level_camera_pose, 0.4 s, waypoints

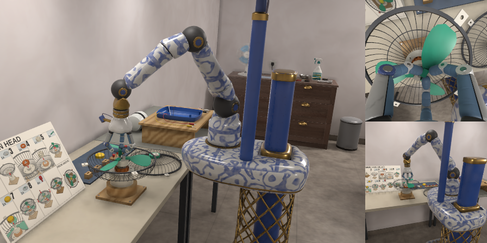R -220 518 1333, -3 100 9, 85 -2 53, 16, tips 0 -17 131, 13 8 131, -14 8 132. Base. Camera 682, 1 28 96, 100 -4 0
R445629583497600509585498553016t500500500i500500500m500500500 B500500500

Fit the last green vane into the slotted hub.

R445633583497600508585498553001t500506496i491495494m509494493
